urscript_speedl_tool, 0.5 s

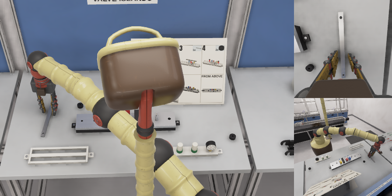R -418 1363 1260, 0 100 0, -100 0 6, 36. Base. Camera 1386, 1 72 70, 100 -1 0

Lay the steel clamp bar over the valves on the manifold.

speedl(in_tool([0.001, 0.000, 0.006, 0.00, 0.00, 0.00]), a=5)
rq_move(239)
set_base([0.000, 0.000, 0.000])
